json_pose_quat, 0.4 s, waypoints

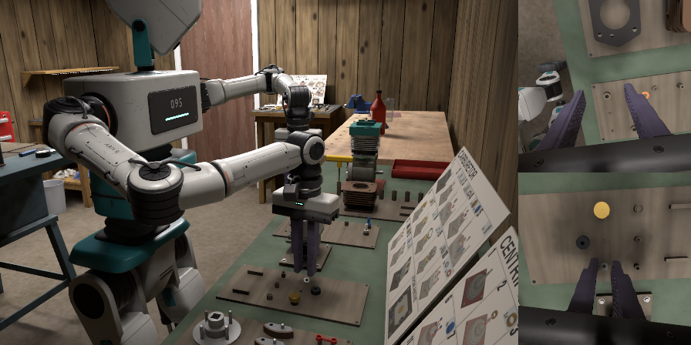R 502 -98 38, 0 0 -100, -99 17 0, 20. L 372 264 96, 0 0 -100, 100 3 0, 58. Base. Camera 732 -863 480, -38 88 -28, 92 39 -3
{"right": {"position": [0.502, -0.098, 0.038], "rotation": [0.001, -0.644, 0.765, -0.001], "gripper": 0.020}, "left": {"position": [0.372, 0.264, 0.096], "rotation": [0.001, 0.697, 0.717, 0.000], "gripper": 0.058}, "base": [0.000, 0.000, 0.000]}

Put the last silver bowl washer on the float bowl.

{"right": {"position": [0.502, -0.098, 0.012], "rotation": [0.001, -0.636, 0.772, 0.000]}, "left": {"rotation": [0.002, 0.697, 0.717, 0.001]}}
